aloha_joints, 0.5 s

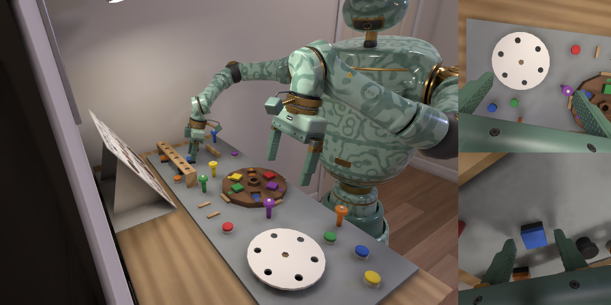R joints 80 81 -86 105 92 -80 -101, 468 -483 47, 24 -13 -96, 46 89 -1, 54. L joints 92 13 -55 78 120 -142 -88, 592 72 254, 22 -7 -97, -31 -95 0, 110. Torso joints 285. Base. Camera 1019 376 550, -59 -67 -45, -73 68 -5
[1.608, 0.224, -0.963, 1.356, 2.099, -2.473, -1.543, 1.00, 1.392, 1.417, -1.492, 1.835, 1.602, -1.389, -1.760, 0.49, 0.285, 0.000, 0.000, 0.000]

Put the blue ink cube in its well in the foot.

[1.608, 0.225, -0.963, 1.356, 2.099, -2.473, -1.543, 1.00, 1.375, 1.403, -1.498, 1.814, 1.581, -1.359, -1.770, 0.49, 0.285, 0.000, 0.000, 0.000]
